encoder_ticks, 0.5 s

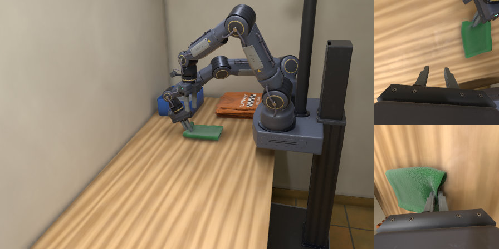R joints -28 95 -49 40 -143 -87 92, 535 -25 20, -44 -2 -90, 90 5 -44, 9. L joints -3 23 6 105 -27 58 4, 438 198 251, 0 0 -100, -34 -94 0, 39. Torso joints 575. Base. Camera -51 1522 809, 33 -85 -41, -94 -34 -5
1734,3127,1488,2500,425,1059,3093,9,2019,2311,2118,3240,1744,2711,2094,39,575,0,0,2048

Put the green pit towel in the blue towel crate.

1675,3073,1482,2626,432,1140,3058,4,2019,2310,2118,3240,1744,2711,2094,39,575,0,0,2048
